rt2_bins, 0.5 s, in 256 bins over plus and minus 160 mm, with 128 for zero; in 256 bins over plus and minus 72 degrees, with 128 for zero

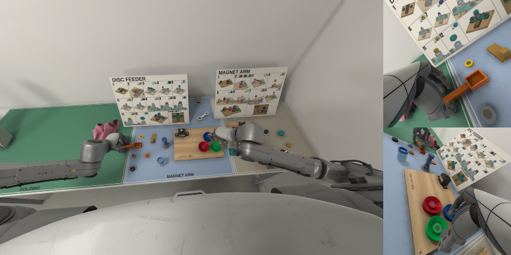R 417 -172 59, 0 1 -100, 71 70 1, 19, tips 16 26 122, 17 75 123, 7 47 80, -11 44 71. L 465 354 16, 0 0 -100, -100 -7 0, 38, tips 14 -23 134, 26 -78 135, 7 -78 135, -11 -43 72. Base. Head -5 57. Camera 123 -5 694, 54 -5 -84, -9 -100 0

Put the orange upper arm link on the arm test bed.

0 128 128 128 128 128 128 208 128 128 128 128 128 128 128 128 128 128 128 128 128 128 128 128 128 128 198 129 125 128 128 134 128 128 132 128 128 128 128 128 128 128 128 128
